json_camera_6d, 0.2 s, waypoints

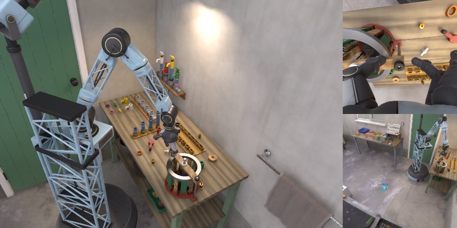R -10 219 1540, 0 78 62, -39 -57 72, 65, tips 0 -48 168, 30 124 157, 0 41 169, -30 125 157. Base. Camera 1291, 5 -80 -59
{"arm": {"position": [-0.010, 0.219, 1.540], "rotation": [-0.921, 0.245, -0.304, -0.390, -0.574, 0.720], "gripper": 0.065, "thumb": [0.000, -0.048, 0.168], "index": [0.030, 0.124, 0.157], "middle": [0.000, 0.041, 0.169], "ring": [-0.030, 0.125, 0.157]}, "base": [0.000, 0.000, 0.000]}

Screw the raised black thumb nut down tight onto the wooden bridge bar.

{"arm": {"position": [0.008, 0.212, 1.544], "rotation": [-0.643, 0.475, -0.600, -0.765, -0.414, 0.493], "gripper": 0.058, "thumb": [0.000, -0.041, 0.166], "index": [0.030, 0.124, 0.157], "middle": [0.000, 0.040, 0.168], "ring": [-0.030, 0.125, 0.157]}, "base": [0.000, 0.000, -0.002]}
